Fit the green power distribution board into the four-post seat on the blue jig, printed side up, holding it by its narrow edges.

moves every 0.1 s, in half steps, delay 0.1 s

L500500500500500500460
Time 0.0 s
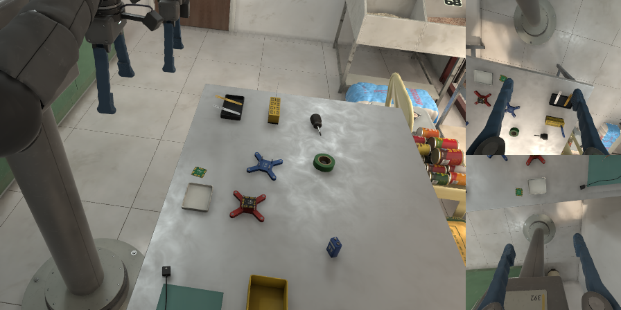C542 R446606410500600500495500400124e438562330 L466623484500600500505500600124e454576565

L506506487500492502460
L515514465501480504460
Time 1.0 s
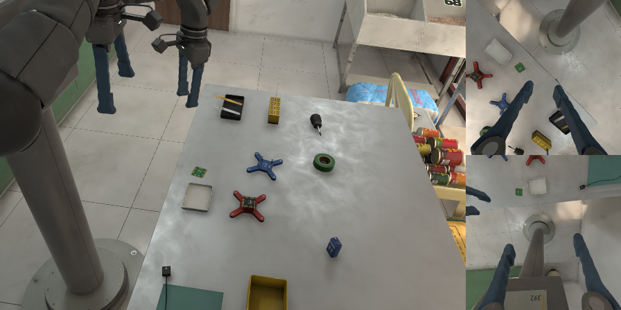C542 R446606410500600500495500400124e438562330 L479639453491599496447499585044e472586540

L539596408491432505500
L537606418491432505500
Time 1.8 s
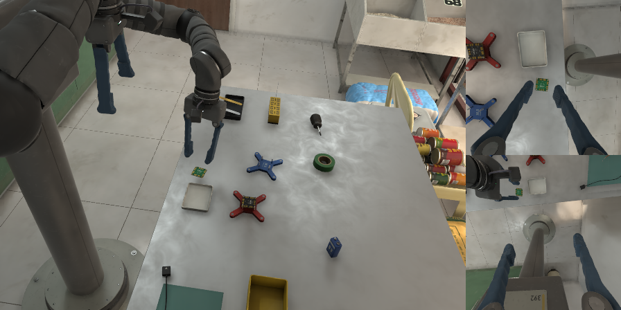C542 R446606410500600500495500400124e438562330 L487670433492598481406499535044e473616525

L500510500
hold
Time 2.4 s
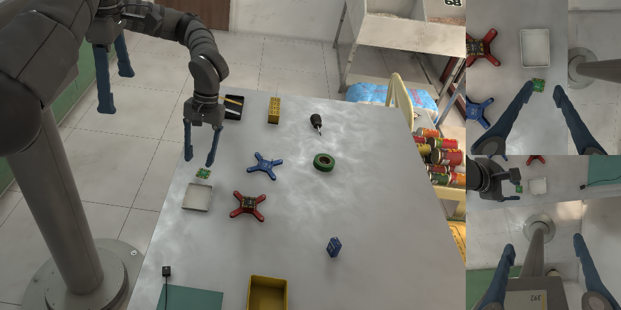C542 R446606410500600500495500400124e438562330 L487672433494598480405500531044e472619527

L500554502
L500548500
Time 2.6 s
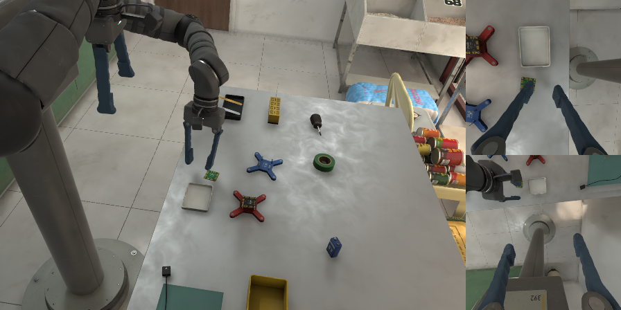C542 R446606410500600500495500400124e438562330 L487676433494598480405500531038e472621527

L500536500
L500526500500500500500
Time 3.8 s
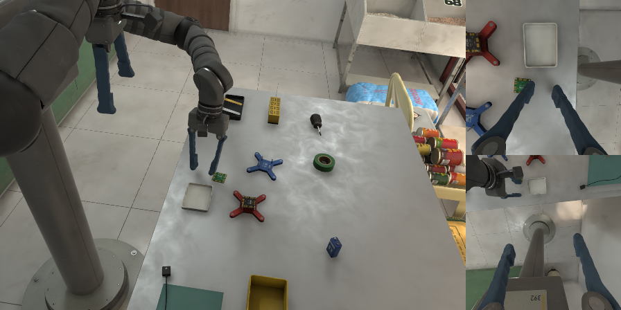C542 R446606410500600500495500400124e438562330 L492679432494598480405500530038e472622525

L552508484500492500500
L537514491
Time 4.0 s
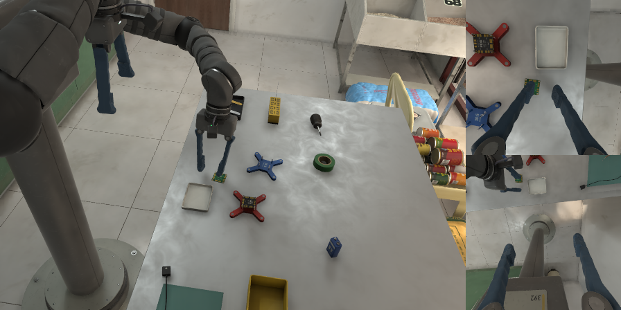C542 R446606410500600500495500400124e438562330 L497679430494598480404500527038e473621522

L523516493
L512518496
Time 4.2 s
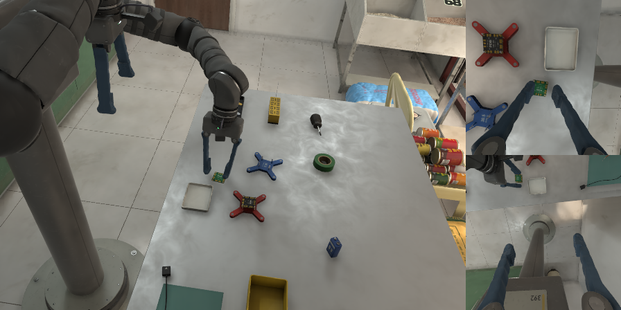C542 R446606410500600500495500400124e438562330 L501680429494598480403499526038e473621520

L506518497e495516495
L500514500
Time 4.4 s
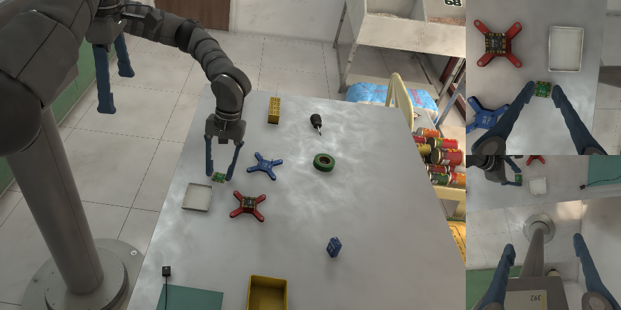C542 R446606410500600500495500400124e438562330 L502682429494598480403499525038e473621519

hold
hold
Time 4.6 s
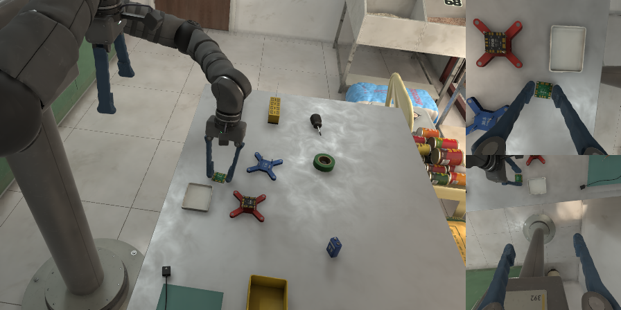C542 R446606411500600500495500400124e438562330 L502682429495598480403500525038e473622519

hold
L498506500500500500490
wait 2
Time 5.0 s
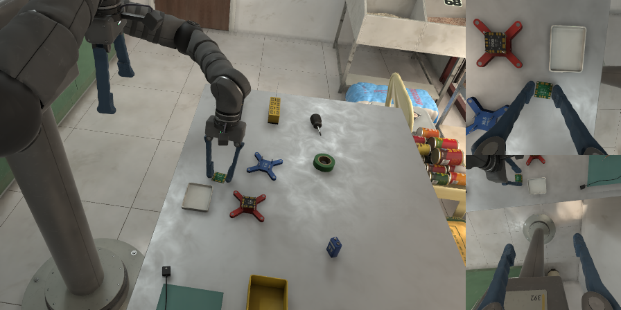C542 R446606410500600500495500400124e438562330 L502682429495598480403500525038e473622519

hold
hold
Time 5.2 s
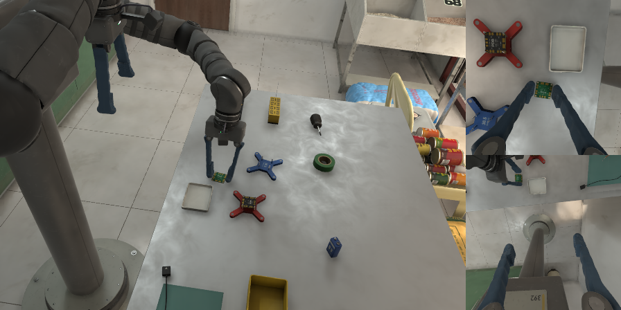C542 R446606410500600500495500400124e438562330 L502682429495598480403501525031e473622519

L500506500
hold
hold
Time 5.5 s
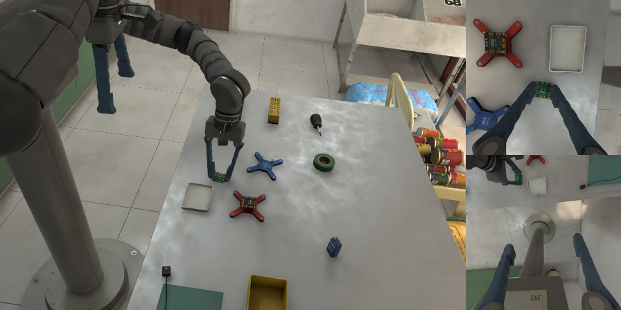C542 R446606410500600500495500400124e438562330 L502682429495598480403500525029e473623519

L500496500
L500484500
L500466500
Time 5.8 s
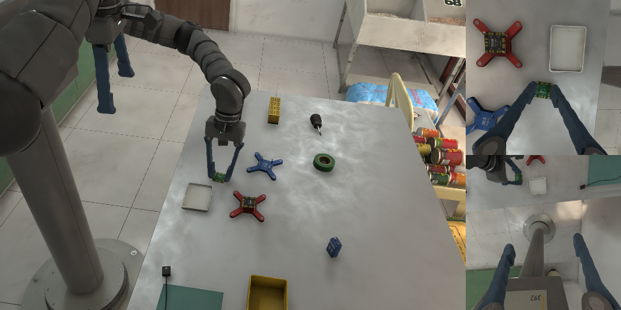C542 R446606410500600500495500400124e438562330 L502682429495598480403500525029e473622519

L498452500
L500460500
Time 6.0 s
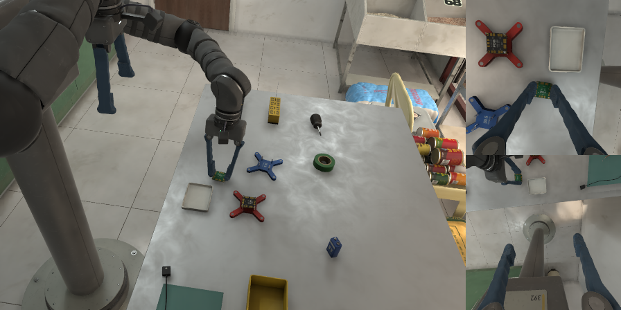C542 R446606410500600500495500400124e438562330 L502679429495598480403500525029e473620519

L500476500
hold
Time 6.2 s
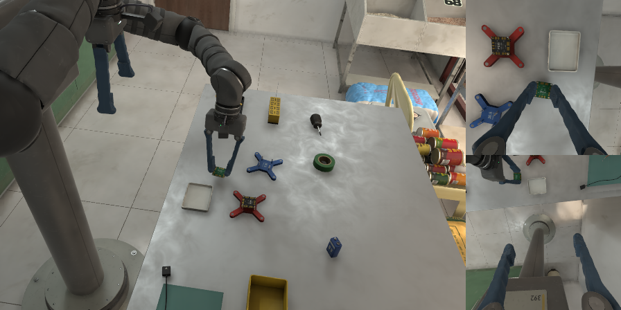C542 R446606410500600500495500400124e438562330 L502676429495598480403500525029e474619519

hold
hold
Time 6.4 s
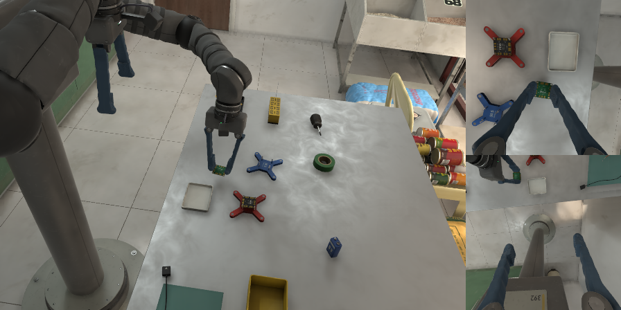C542 R446606410500600500495500400124e438562330 L502675429495598480403500525029e474618519

hold
L513490506500502502500
L530480512
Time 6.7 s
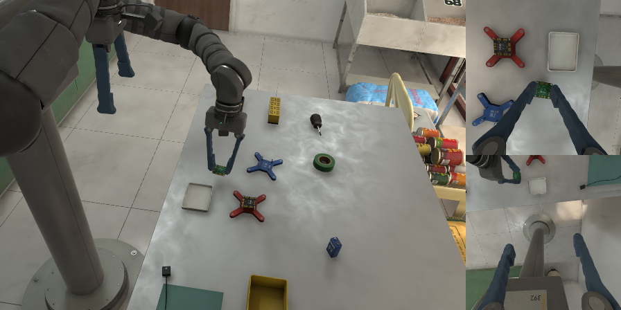C542 R446606410500600500495500400124e438562330 L502675429495598480403500525029e474618519

L556472522500504500500
L573474530500506500500
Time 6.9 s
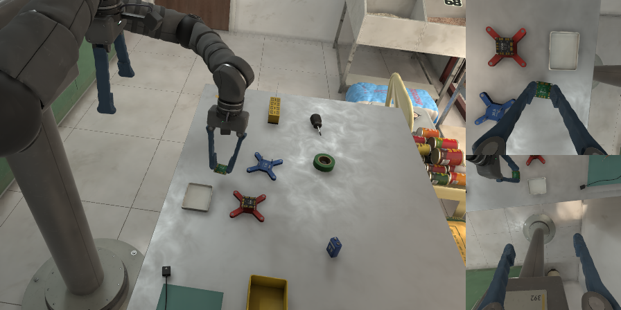C542 R446606410500600500495500400124e438562330 L504674429494598480403500526029e474617519

L586480536500506500500
L592488537500506500500
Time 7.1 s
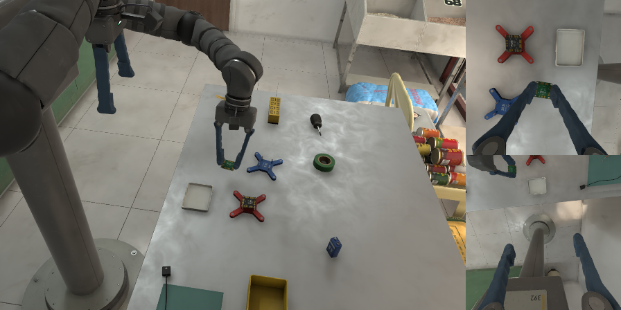C542 R446606410500600500495500400124e438562330 L511671433494598480404499528029e476613519

L594496537500506498500
L592506537500508498500
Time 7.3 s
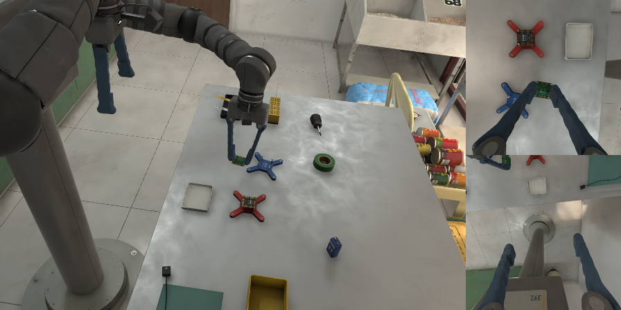C542 R446606410500600500495500400124e438562330 L517670435493598480404499529029e476611518

L582514535
L567520529500506498500
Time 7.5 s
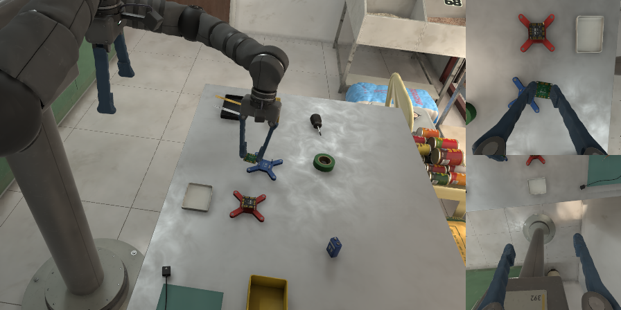C542 R446606410500600500495500400124e438562330 L525670438493598480405499531029e477609516

L545522518
L528522512
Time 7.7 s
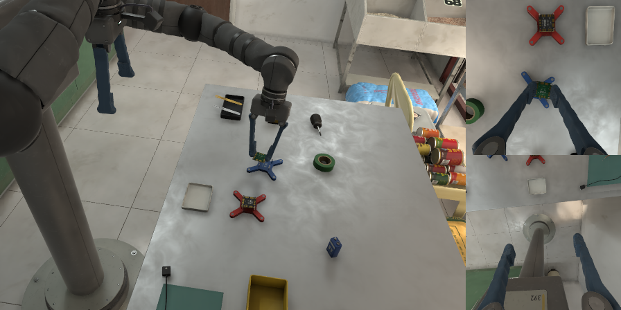C542 R446606410500600500495500400124e438562330 L531672441492598480406499533029e477608513

L513516504
Le499510494
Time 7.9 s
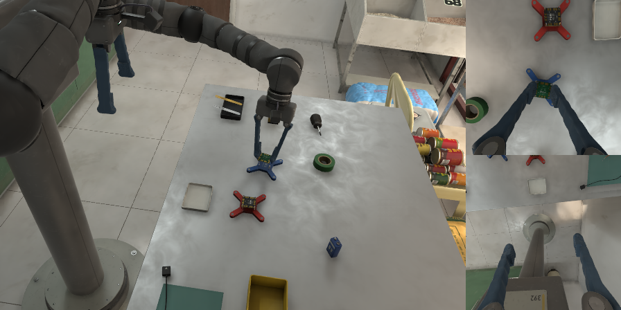C542 R446606410500600500495500400124e438562330 L534674442493598480406500534029e477609511

hold
hold
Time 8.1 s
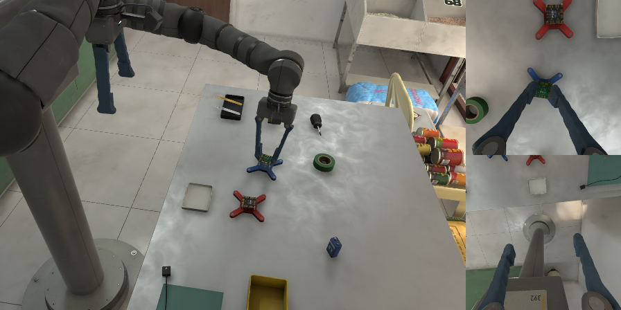C542 R446606410500600500495500400124e438562330 L535675442493598480406500534029e477610511

hold
hold
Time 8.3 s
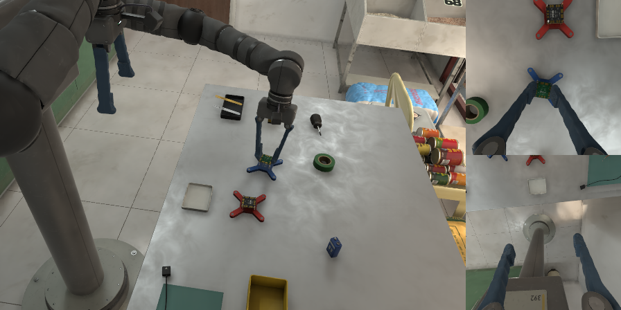C542 R446606410500600500495500400124e438562330 L535675442493598480406500534029e477610511

L500502502
L500504502
L500508502
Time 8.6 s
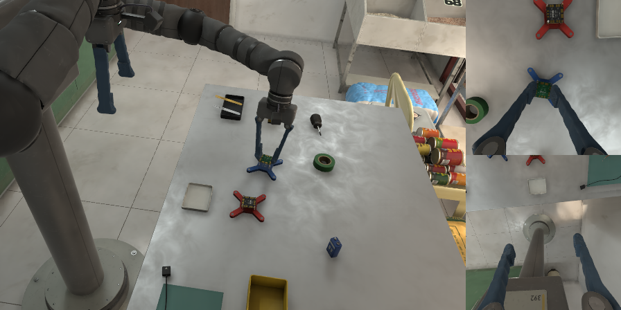C542 R446606410500600500495500400124e438562330 L535675442493598480406500534029e477610511

L500512502
L500514502
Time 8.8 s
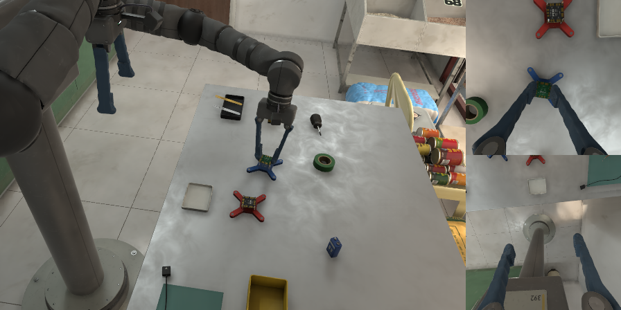C542 R446606410500600500495500400124e438562330 L535676442493598480406500534029e477610511

L500514500
L500514500
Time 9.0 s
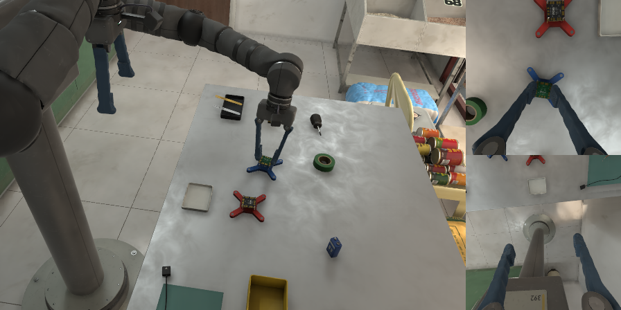C542 R446606410500600500495500400124e438562330 L535677443493598480406500534029e477611511

L500514500
L500510500
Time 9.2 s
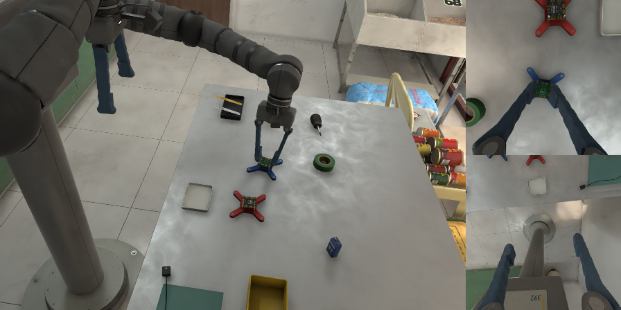C542 R446606410500600500495500400124e438562330 L535678443493598480406500534029e477611511

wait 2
L500504500
L500502500500500502519
L500500500
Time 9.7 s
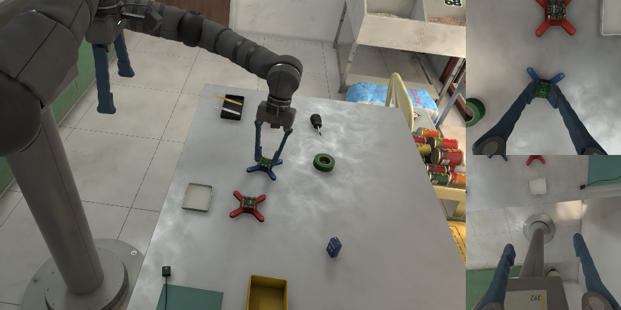C542 R446606410500600500495500400124e438562330 L535678443493598480406500534029e477612511

hold
hold
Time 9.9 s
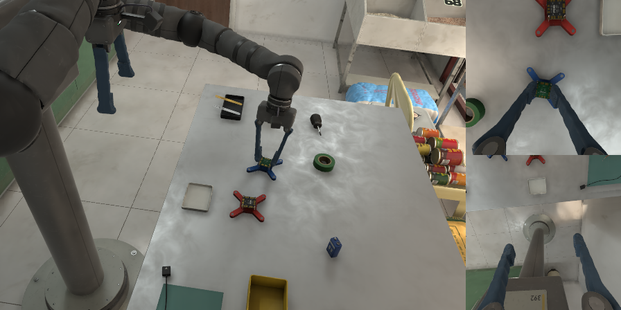C542 R446606410500600500495500400124e438562330 L535678443492598481406499534041e477611510

hold
hold
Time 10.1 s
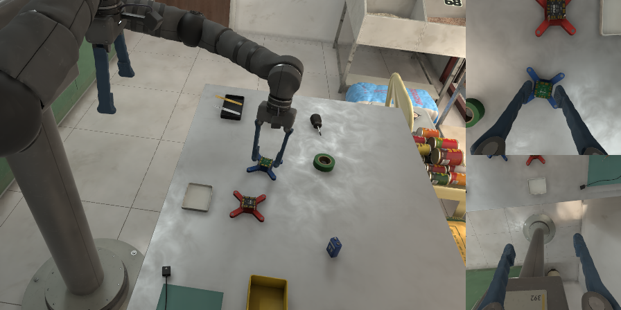C542 R446606410500600500495500400124e438562330 L535678443492598480406499534048e477611510

L500498500
L500486500
L500472500
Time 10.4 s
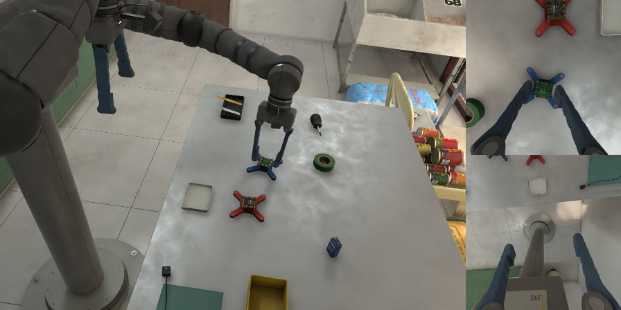C542 R446606410500600500495500400124e438562330 L535678443492598480406499534048e477611510

L500450500
L500434500
